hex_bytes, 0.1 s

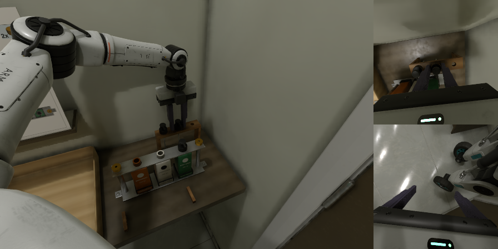R 160 886 -428, -29 94 20, 11 -18 98, 128. L -35 443 524, 0 100 0, 92 0 39, 36. Base. Head 32 40. Camera 1370, 0 64 77, 100 0 0

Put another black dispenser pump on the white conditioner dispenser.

800800800800800800000800800800800800800FFC800800800800800
